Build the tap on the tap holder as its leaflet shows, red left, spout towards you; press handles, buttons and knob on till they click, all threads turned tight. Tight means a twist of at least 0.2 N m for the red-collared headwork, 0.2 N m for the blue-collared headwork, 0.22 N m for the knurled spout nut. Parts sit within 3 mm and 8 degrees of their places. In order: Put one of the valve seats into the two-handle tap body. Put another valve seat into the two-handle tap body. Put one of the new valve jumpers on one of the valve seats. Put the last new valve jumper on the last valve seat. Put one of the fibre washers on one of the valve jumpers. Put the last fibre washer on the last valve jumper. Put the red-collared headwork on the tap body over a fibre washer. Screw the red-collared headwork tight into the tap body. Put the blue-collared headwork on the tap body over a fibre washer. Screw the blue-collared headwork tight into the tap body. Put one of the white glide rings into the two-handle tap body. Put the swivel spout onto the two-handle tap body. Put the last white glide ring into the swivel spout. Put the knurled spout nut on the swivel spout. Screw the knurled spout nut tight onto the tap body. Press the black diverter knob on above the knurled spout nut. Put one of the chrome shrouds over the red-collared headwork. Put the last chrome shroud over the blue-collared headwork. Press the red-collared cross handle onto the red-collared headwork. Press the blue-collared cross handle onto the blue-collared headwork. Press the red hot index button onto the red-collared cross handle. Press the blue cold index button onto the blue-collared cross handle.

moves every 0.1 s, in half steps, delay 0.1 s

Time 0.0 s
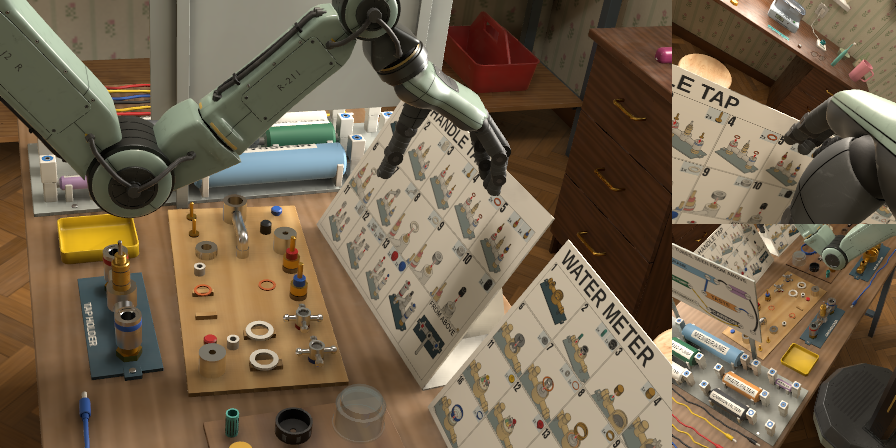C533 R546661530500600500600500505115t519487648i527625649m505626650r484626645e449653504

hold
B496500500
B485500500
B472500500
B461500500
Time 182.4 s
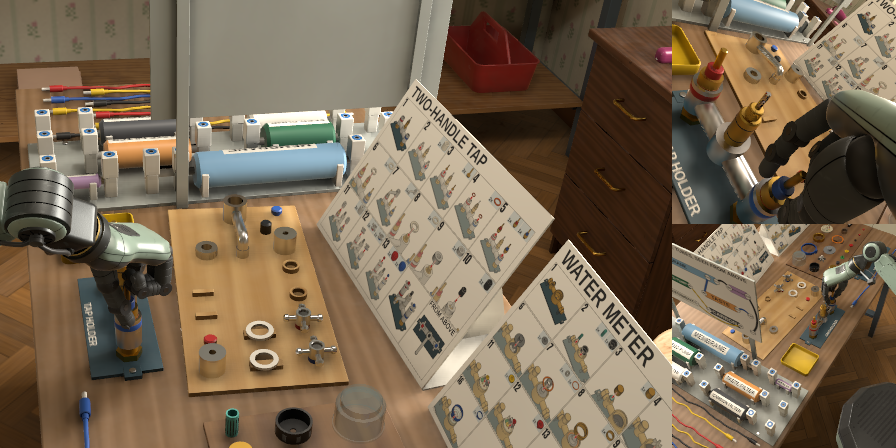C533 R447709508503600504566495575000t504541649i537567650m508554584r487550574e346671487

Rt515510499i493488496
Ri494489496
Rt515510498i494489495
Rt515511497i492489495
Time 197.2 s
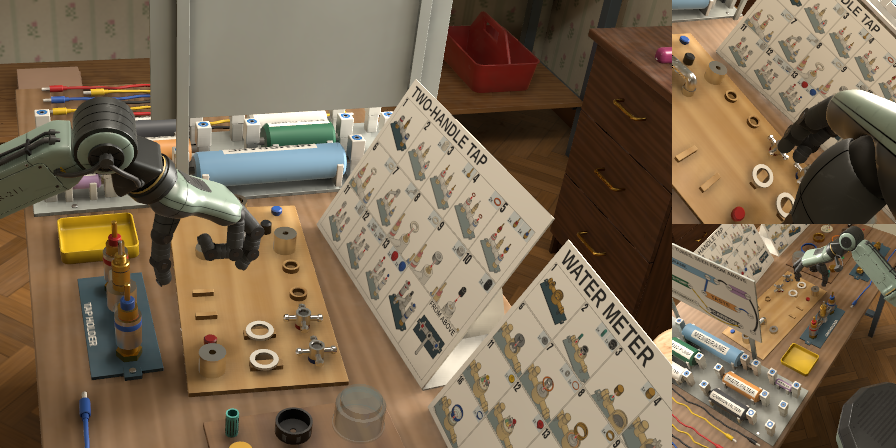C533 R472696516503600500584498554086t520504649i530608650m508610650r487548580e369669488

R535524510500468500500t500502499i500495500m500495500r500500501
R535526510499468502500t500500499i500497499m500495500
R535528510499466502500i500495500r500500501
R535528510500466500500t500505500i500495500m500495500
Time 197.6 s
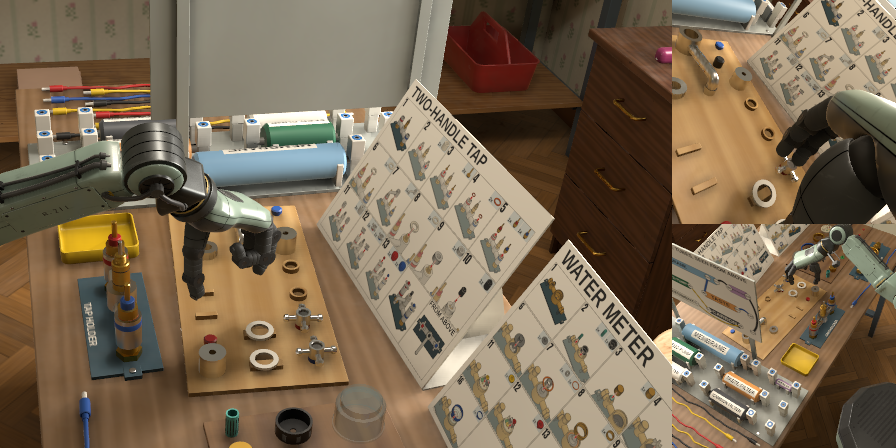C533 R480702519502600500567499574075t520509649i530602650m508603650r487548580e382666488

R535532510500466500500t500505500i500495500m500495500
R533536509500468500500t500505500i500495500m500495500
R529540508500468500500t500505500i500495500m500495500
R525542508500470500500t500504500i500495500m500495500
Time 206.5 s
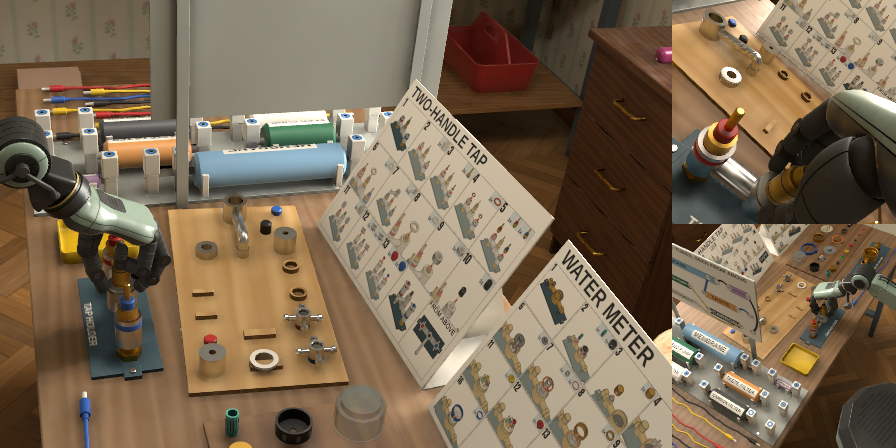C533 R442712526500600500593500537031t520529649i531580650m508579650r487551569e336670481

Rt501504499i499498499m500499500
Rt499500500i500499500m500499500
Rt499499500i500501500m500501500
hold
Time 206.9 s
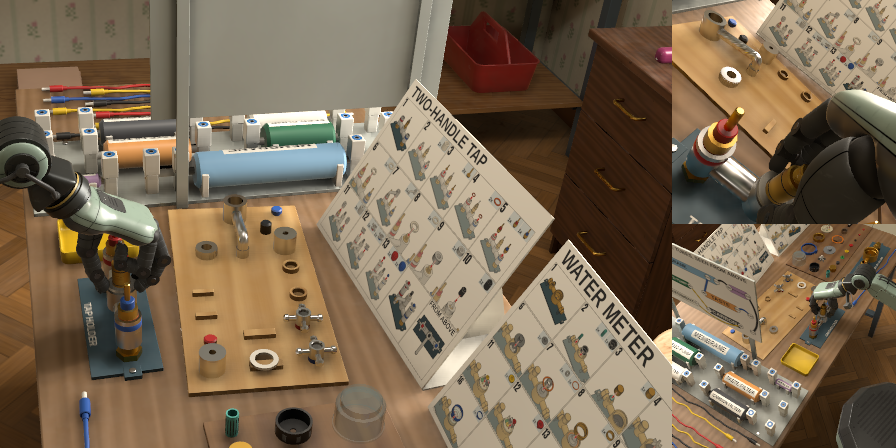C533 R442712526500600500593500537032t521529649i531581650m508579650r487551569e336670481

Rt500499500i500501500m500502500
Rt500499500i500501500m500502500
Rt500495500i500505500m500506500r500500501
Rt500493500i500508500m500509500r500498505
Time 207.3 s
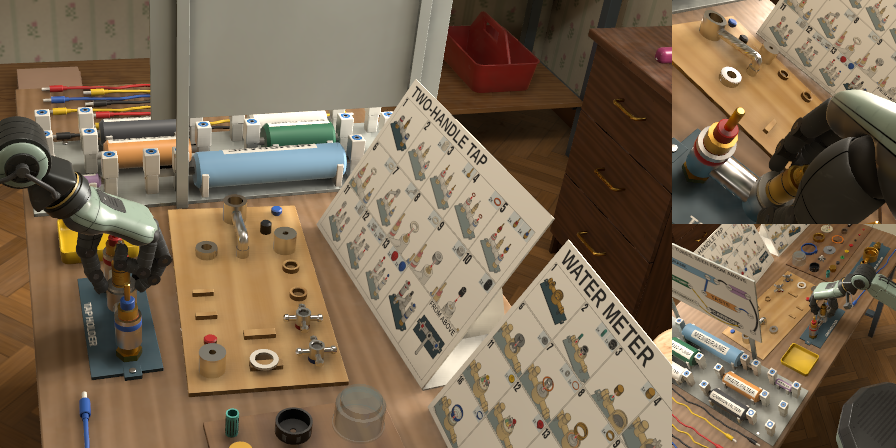C533 R442712526500600500593500537036t520527649i531582651m508581650r487551569e336670481

Rt500496500m500507500r500499506
Rr500499507
Rr500499506
Rt500501500r500499505
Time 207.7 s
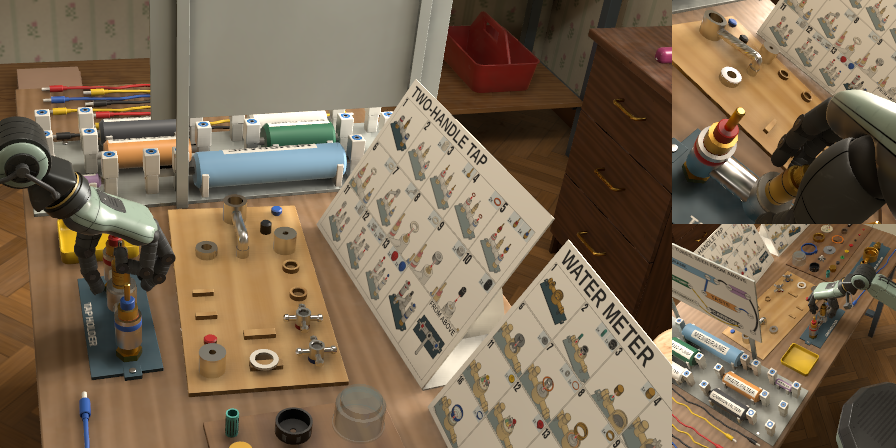C533 R442712526500600500593500537048t520522649i531589651m508589650r487550574e336670481

R500490500t500499500i500501500m500502500r500499503
R500474500t500498500i500502500
R502452501m500502500
R500430500
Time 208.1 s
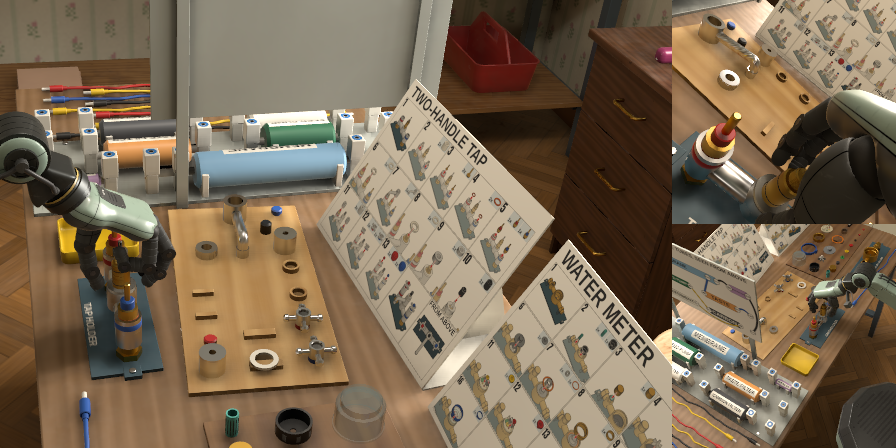C533 R442709526500600500593500537050t520522649i531591651m508591650r487548579e336670482

R504424510
R514432529500496500500
R526456552500492500500
R538486576499488502500
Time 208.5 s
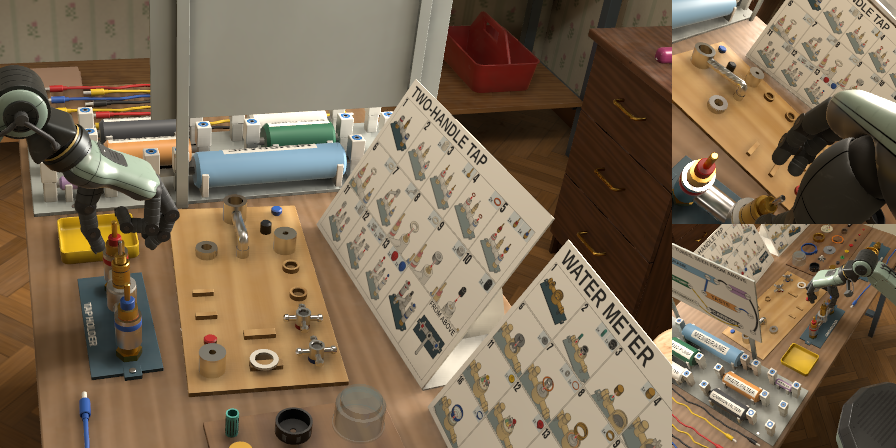C533 R443693529501600500592499538052t520521649i531592651m508591650r487548579e344671484

R545508592499486502500
R546514592502484501500
R545516592503482499500
R543520591503482499500
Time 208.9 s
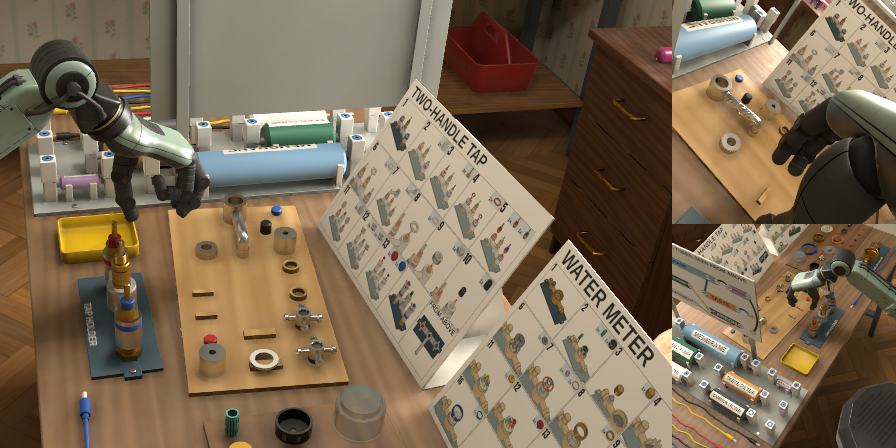C533 R454694550500600499587501549052t520520649i531592651m508591650r487548579e363670494

R543522591503482499500
R545524590501482498500
R545526590501482498500
R543530589503482499500
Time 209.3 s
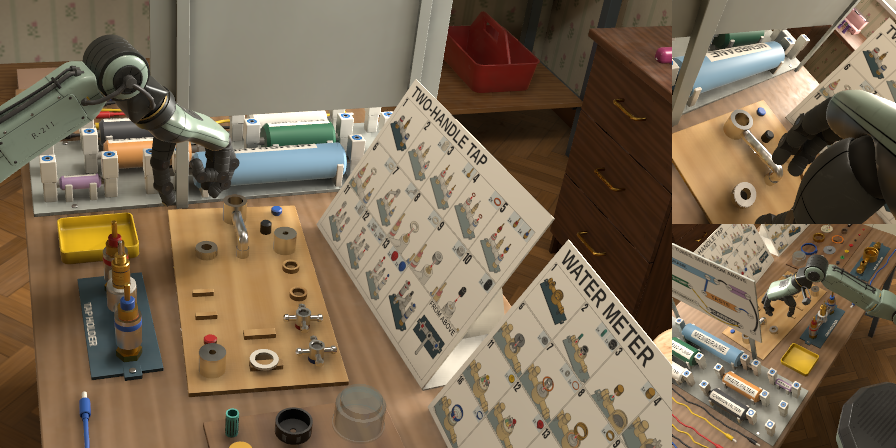C533 R462698568500600499580501560052t520520649i531592651m508591650r487548579e373667502

R542532587503484499500
R540536581503484499500
R536538571503486499500
R528540557503490497500
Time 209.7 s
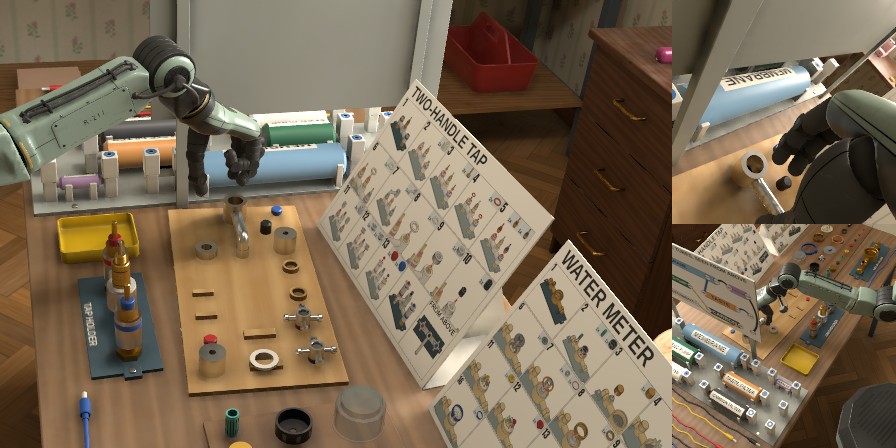C533 R472706590499600499571502571052t520520649i531592651m508592650r487548579e388659515

R518538540503492497500
R509532519
R506522507503498499500
R502510501
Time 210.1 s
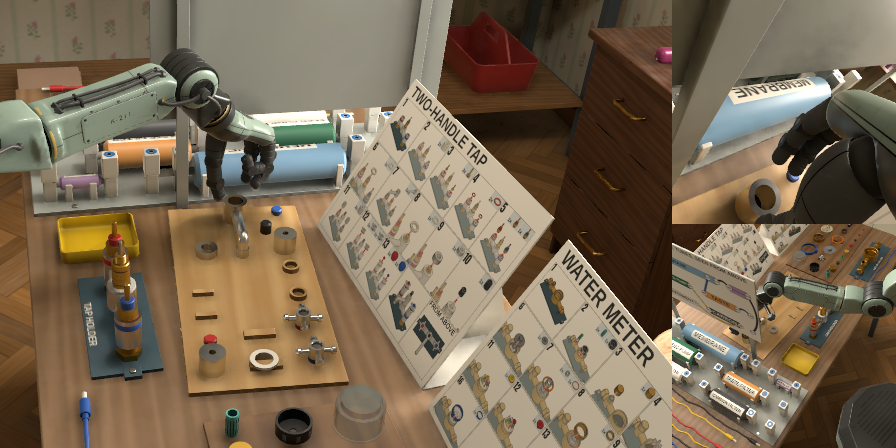C533 R476713597500600499567501574052t520520649i531592651m508592650r487548579e391656519

R501502498501500498500
hold
hold
R500512500
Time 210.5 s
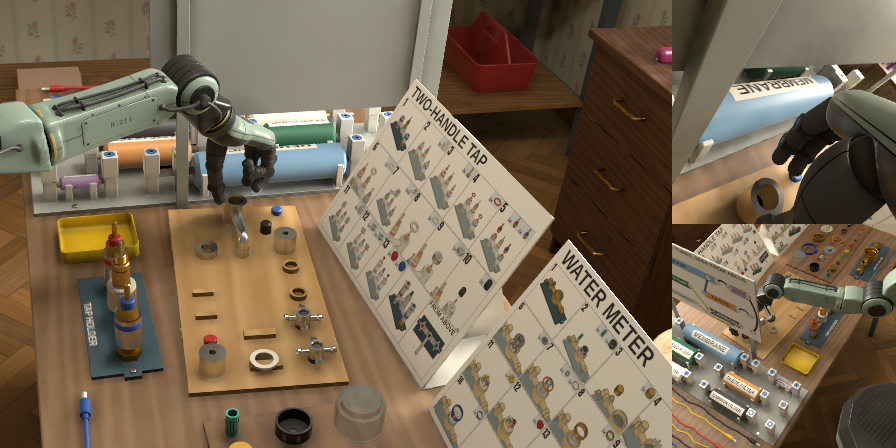C533 R476714597500600500567500574052t520520649i531592651m508592650r487548579e391656519

R501526498
R501530498
R500524500t500503500i499496500m500498500
R500518500t500506500i499493500m500494500
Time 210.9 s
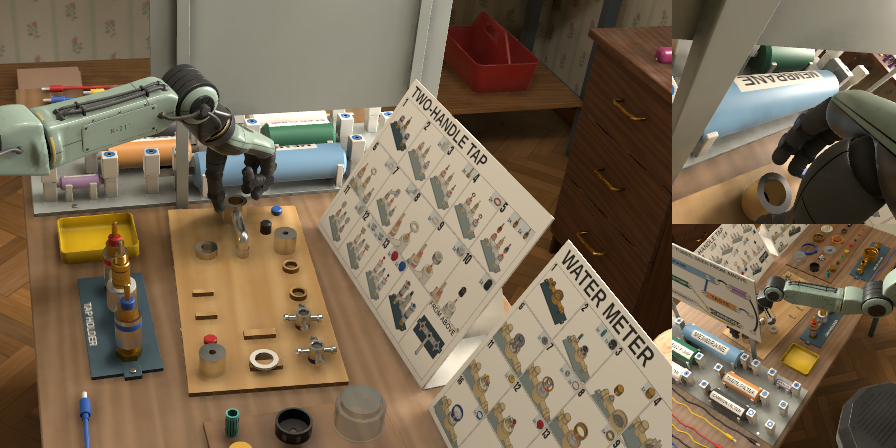C533 R476720597500600500567500574052t520520649i531592651m508591650r487548579e392656519

R500514500t500506500
Rt500506500i500493500m500494500
Rt500505500i500493500m500494500
Rt499501500i500493500m500494500
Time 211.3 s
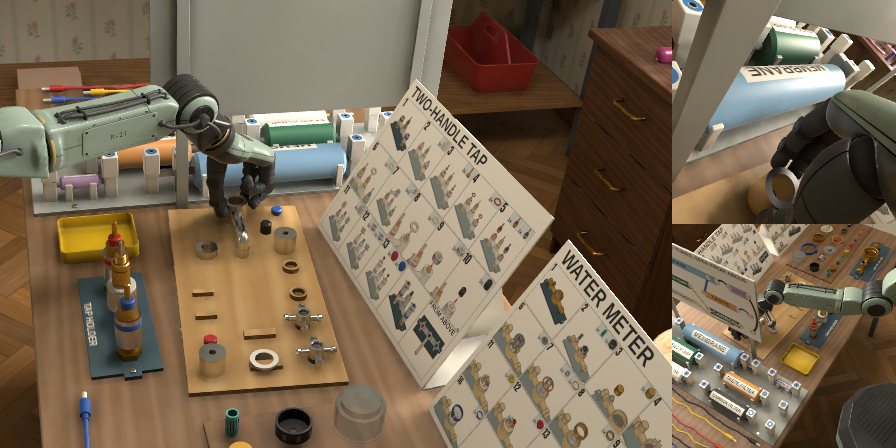C533 R476722597500600500567500574038t520527649i530583651m508585650r487548579e392656519

Rt499499499i500493499m500494499
Ri500498499m500494499
Rm500494499
Rt500502500i500498500m500501500
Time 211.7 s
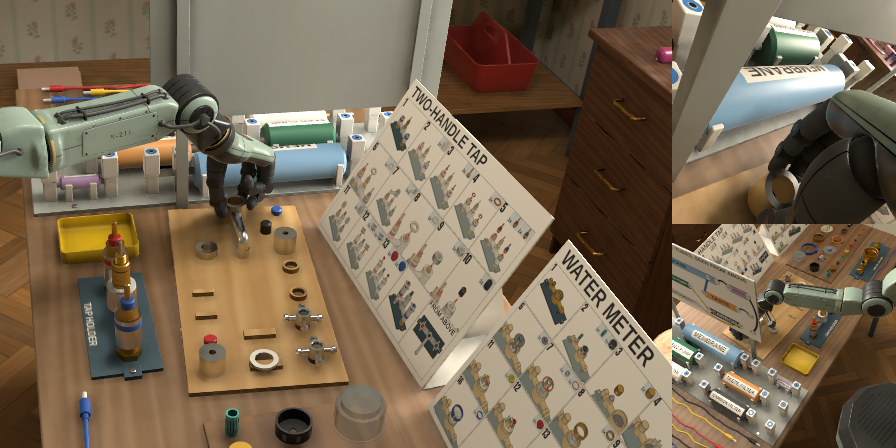C533 R476722597500600500567500574034t519525649i531578650m508578650r487548579e392656519

Rt502519497i499490498m499494498r500500499
Rt503532491i498484495m499488494r500500496
Rt503533490i498484494m499486494
Rt503533490i498482494m500484494r500500496
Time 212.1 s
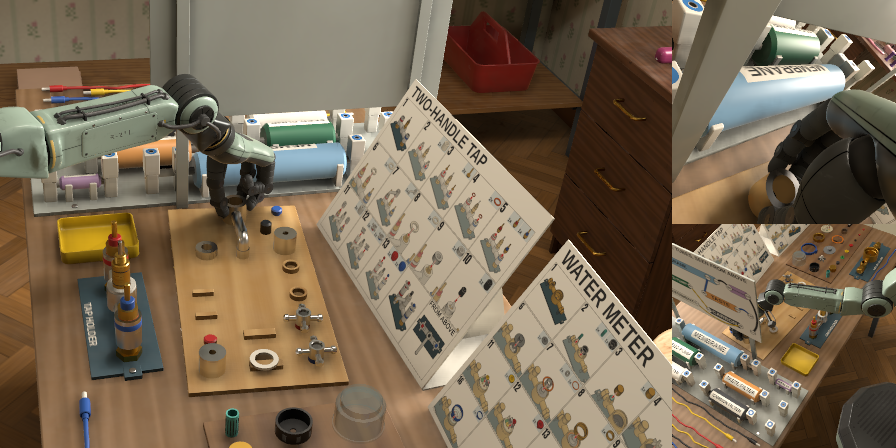C533 R476722597500600500567500574029t520529648i531577650m508577649r487548576e392656519

Rr500500497
Rt503534489i497482494r500500497
Rt504538486i496481493m499482492r500501497
Rt504541485i496480493m498481492r500501497
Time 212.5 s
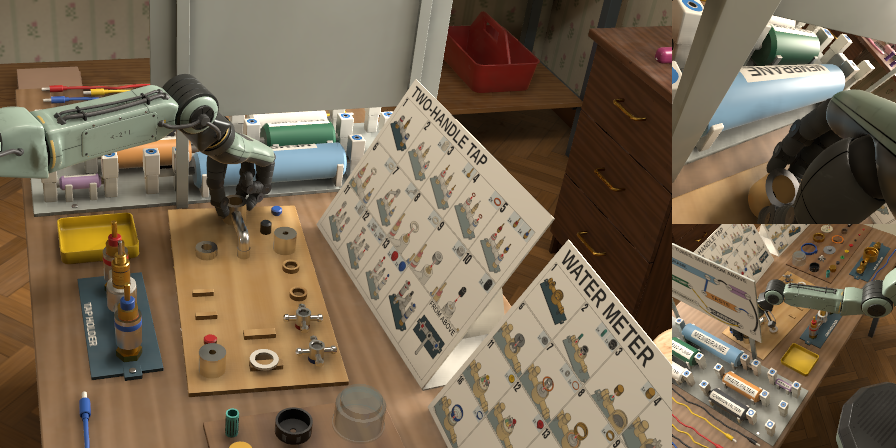C533 R476722597500600500567500574029t520529649i532576650m509577650r487549573e392656519

Ri496479492m498480491r500501497
R500498500t504542484i496478492r500501497
R500492500t505543483m499479490r500501497
R500484500i496477491r500501498
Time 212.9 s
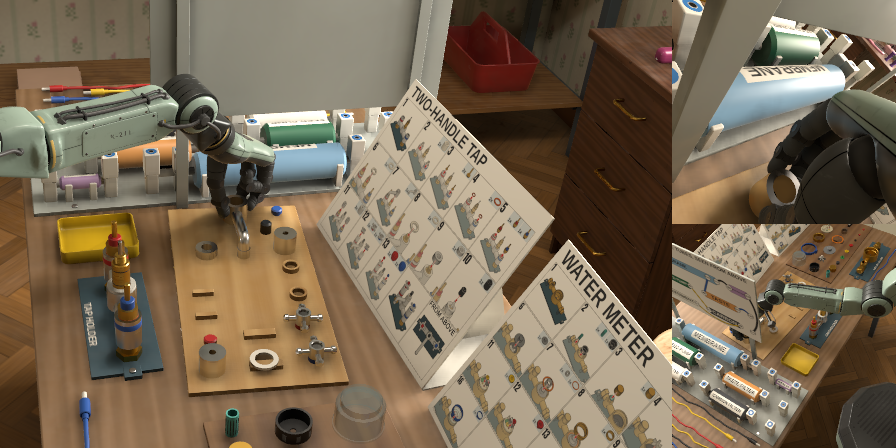C533 R476721597500600500567500574028t519529648i531576650m507577650r487550569e392656519

R500478500t505544483r500502498
R499474497
R498460495500508500500
R494444489497516501500
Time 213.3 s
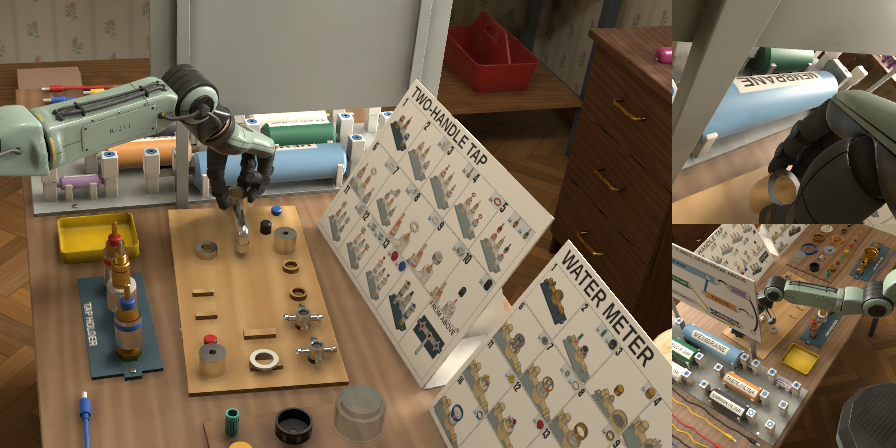C533 R476717597500600500568500574028t519529649i530576650m506577650r487552567e391656519

R485432472497524501500
R478426454497532501500
R472432443496536500500
R470440440496536500500
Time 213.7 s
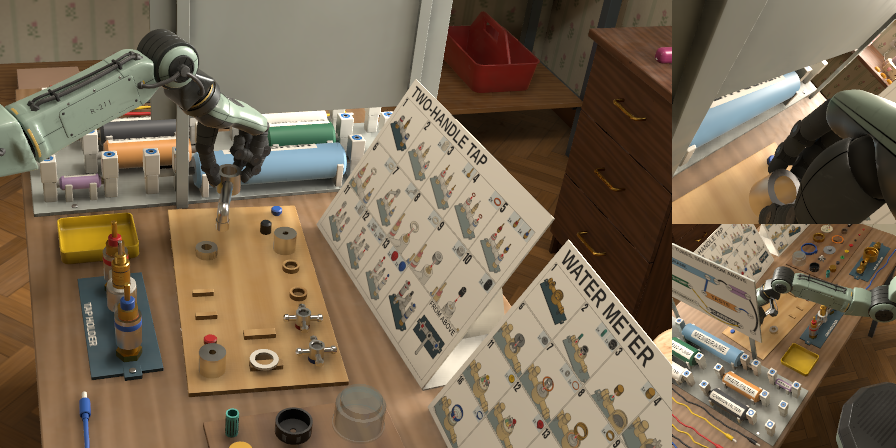C533 R472700588500600500584500555028t519529649i530576650m506577650r487552567e384661514

R469450438495536502500
R469456438495536502500
R467462437495536502500
R468466435495538502500
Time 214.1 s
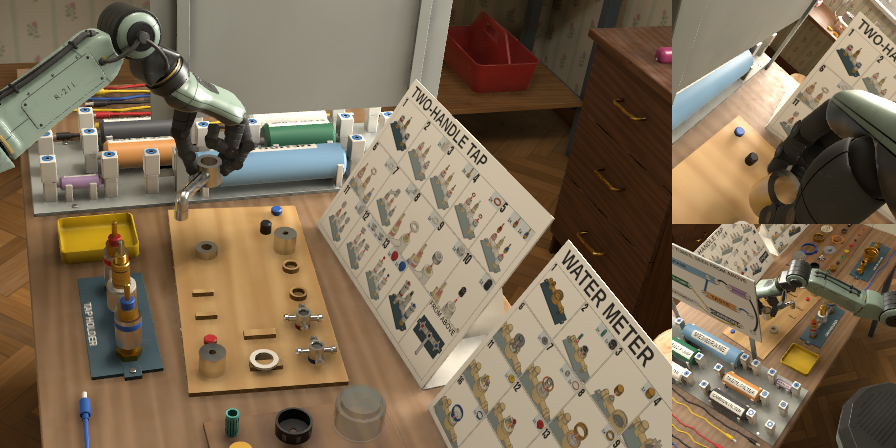C533 R465690574500600498595501530028t519529649i530576650m506577650r487552567e377665510

R468468435495538502500
R466470434495536502500
R467474433495536502500
R468478431495538502500
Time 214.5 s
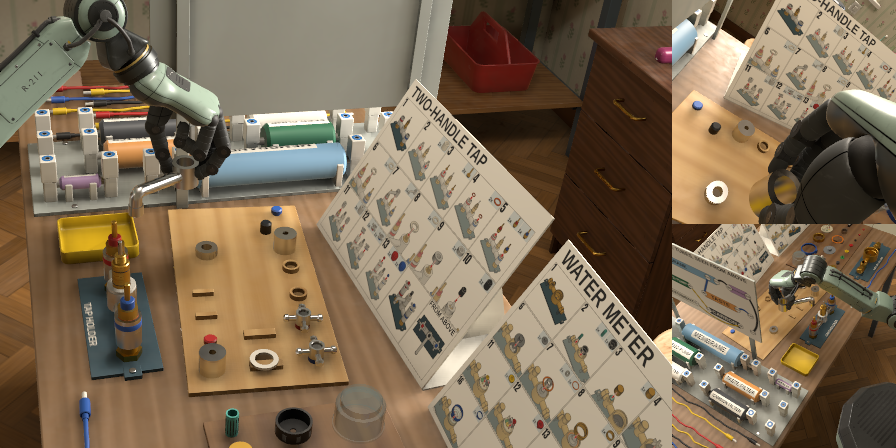C533 R458683559498600497600502502028t519529649i530576650m506577650r487552567e372667506

R466480430495538502500
R463484427495536502500
R463488422495536502500
R462494419495538502500
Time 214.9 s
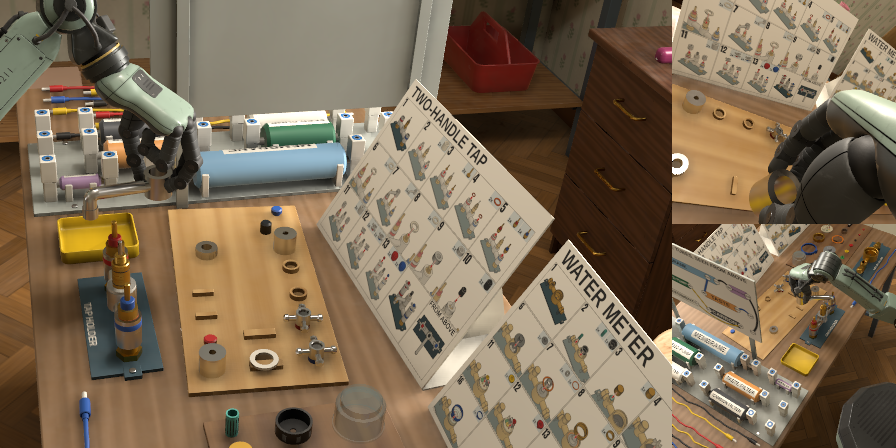C533 R450680542497600496596502473028t519529649i530576650m506577650r487552567e367669501

R462508419495536502500
R464524425495532502500
R476542449495524502500
R487552473497516503500
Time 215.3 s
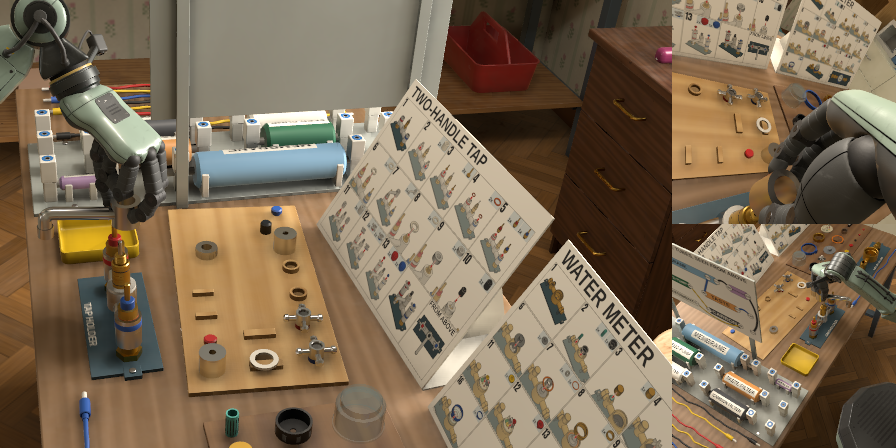C533 R443683528496600496588501453028t519529649i530576650m506577650r487552567e361670496

R495546491497508503500t504544483
R500532500
R500518500
R498504499500500500500
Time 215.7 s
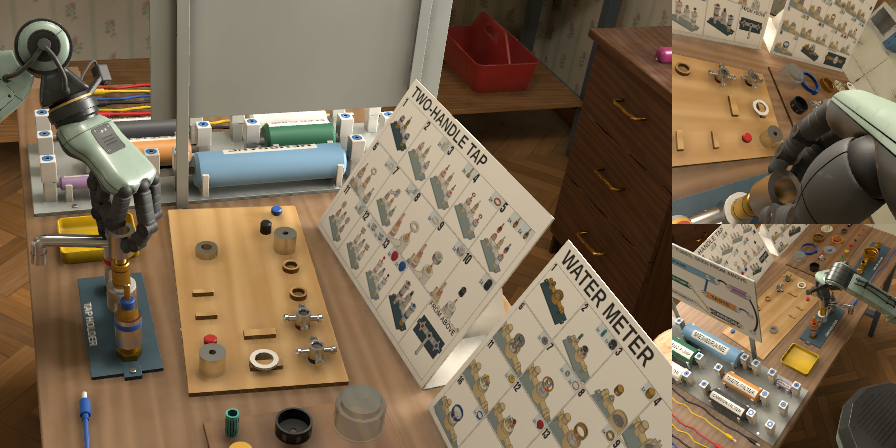C533 R442692526495600494586502448028t519529649i530576650m506577650r487552567e357671492

hold
R500498500
hold
R502500501
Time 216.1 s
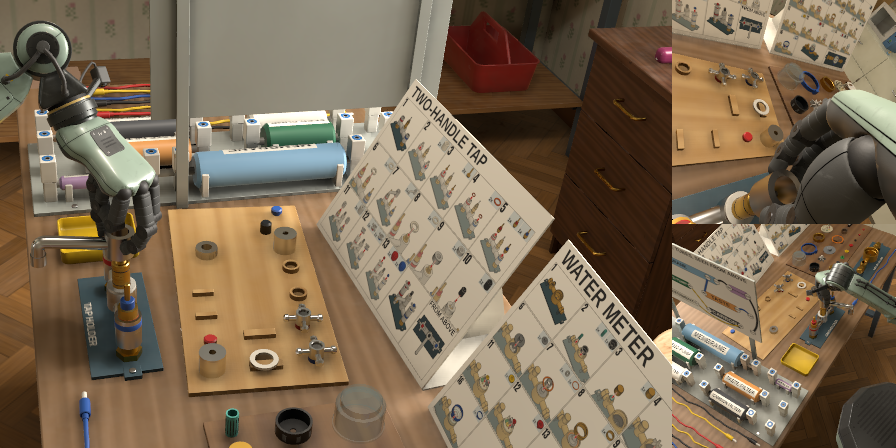C533 R442692526495600494586501448028t518529649i530576650m506577650r487552567e356671492

R500502500
R498506499
R498510499
R500510500
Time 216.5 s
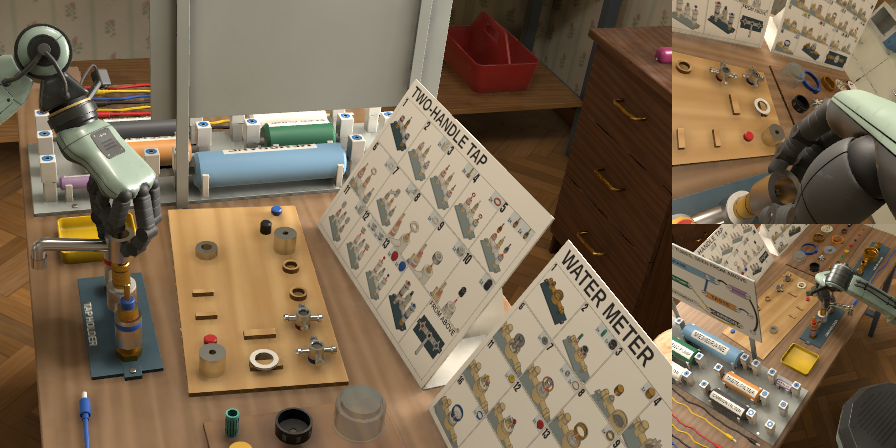C533 R442694526495600494586501448028t518529649i530576650m506577650r487552567e356671492

R502508501
R500508500
R500510500
R500510500
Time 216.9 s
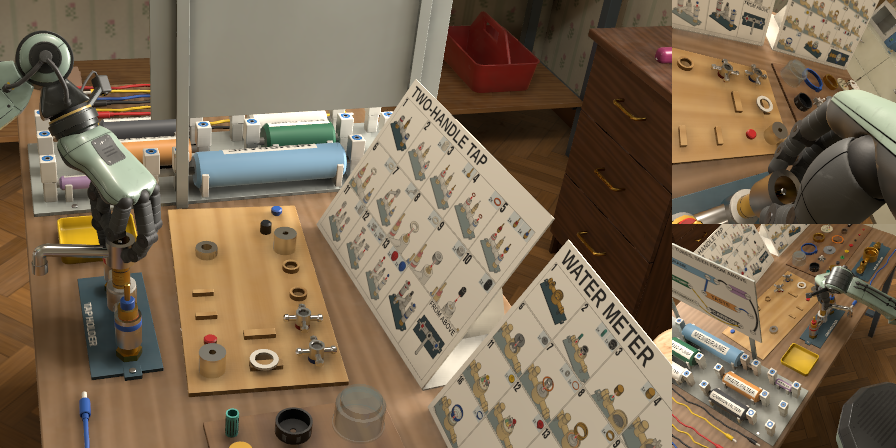C533 R442696526495600494586501448028t518529649i530576650m506577650r487552567e355671491

R500510500
R500510500
R500508500
R498508499
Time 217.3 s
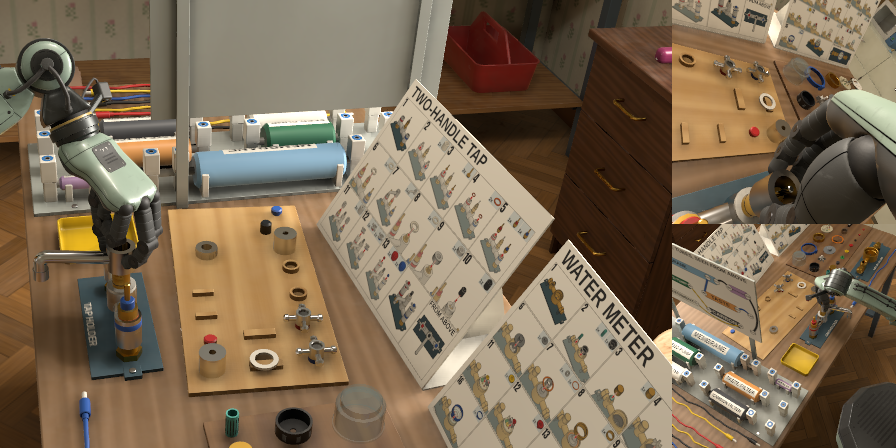C533 R442699526495600494586501448028t518529649i530576650m506577650r487552567e354671490

R498510499
R500510500
R500510500
R500510500
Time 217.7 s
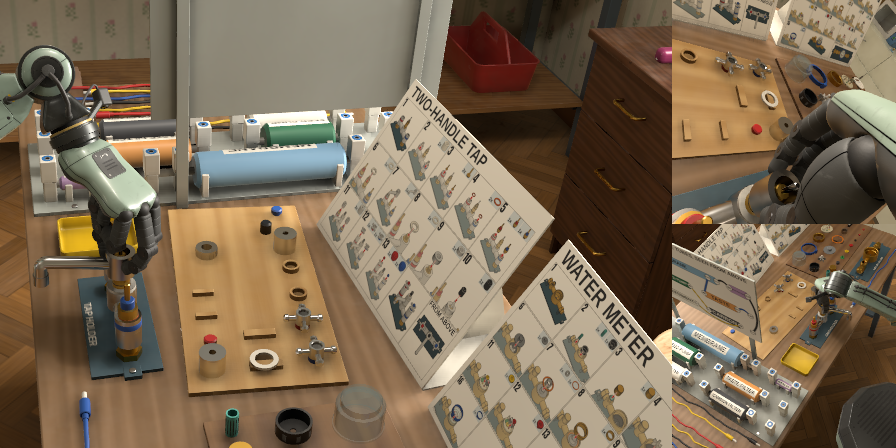C533 R442701526495600494586501448028t518529649i530576650m506577650r487552567e354671490

R500510500
R500508500
R500508500
R500510500
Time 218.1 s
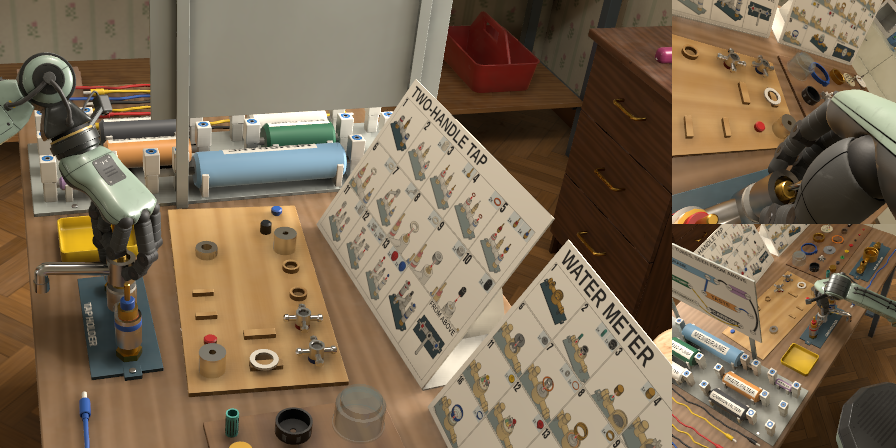C533 R442704526495600494586501448028t518529649i530576650m506577650r487552567e353671489

R500510500
R500508500
R500504500
R500502500
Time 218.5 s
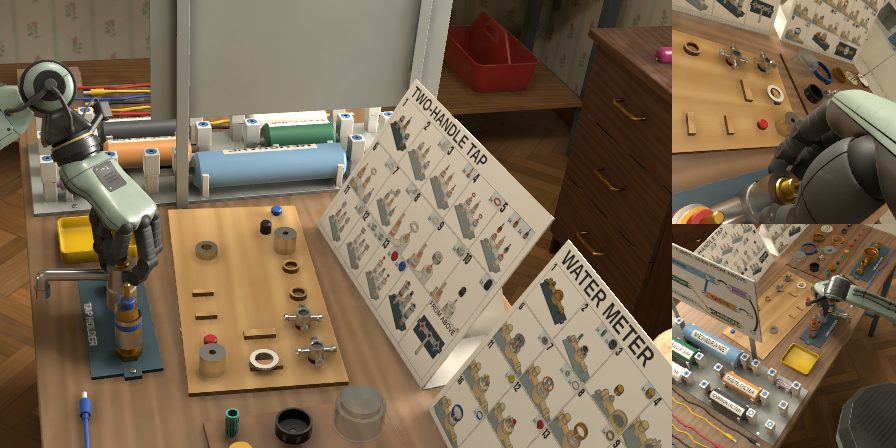C533 R442706526495600494586501448028t518529649i530576650m506577650r487552567e353671489

R500504500
hold
hold
R500498500
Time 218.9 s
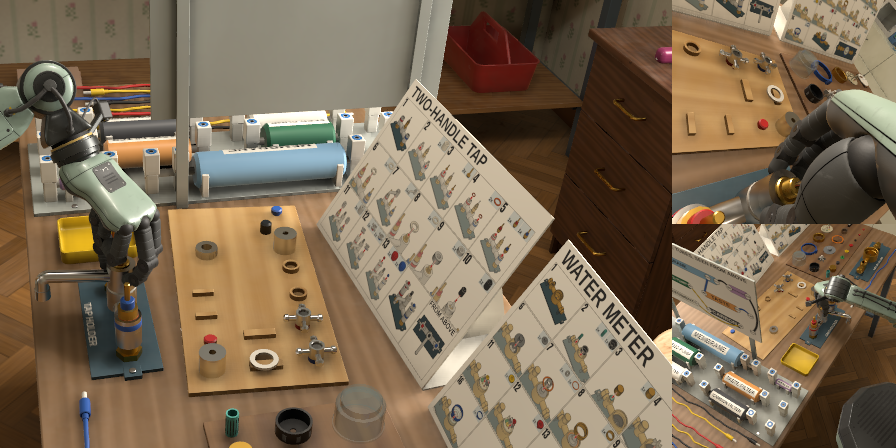C533 R442706526495600495586501448028t518529648i530576650m506577650r487552567e352671489

hold
hold
R500500500
R500500500500500500500t502528492i498486495m501486494
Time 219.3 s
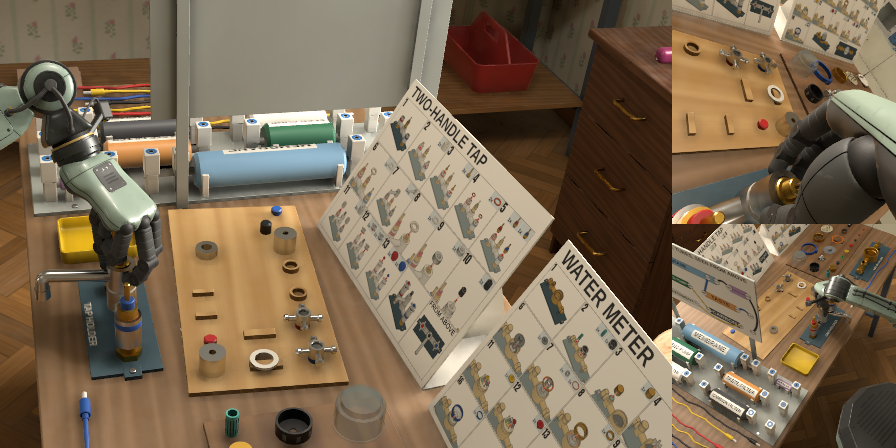C533 R442706526495600494586501448028t518529649i530576650m506577650r487552567e352671489

Rt500505499i500497499m500497499
Rt500499500i500501500m500501500
hold
Rt500501500i500501500m500501500
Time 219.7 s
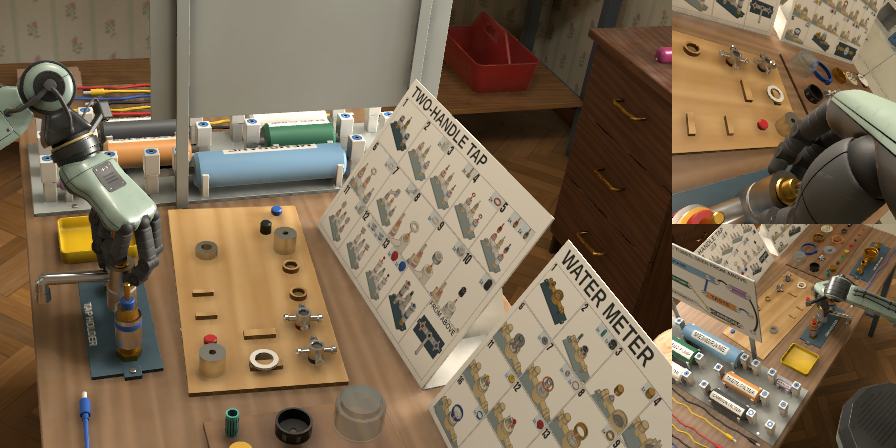C533 R442706526495600495586501448033t518526649i530577650m506579650r487552567e352671489

Rt500500499i500501500m500501500
Rt500497499i500504500m499504500
Rt501496500i500510500m500509500r500498505
Rt502494500i500512500m501510500r500496508
Rt501497500m502507500r500497509
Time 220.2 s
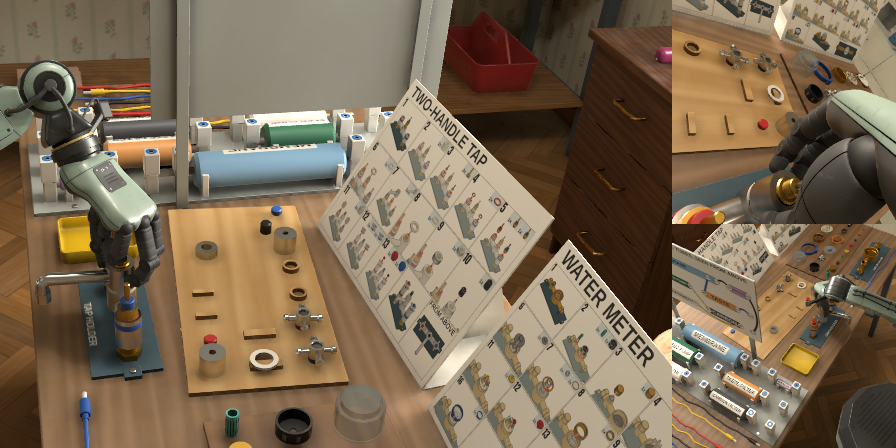C533 R442706526495600494586501448042t518523648i530584650m506585650r487551569e353671489

Rt501500500i500504500r500499507
Rr500500505
R500494500t500500501i500501500m500501500
R500480500m500501500
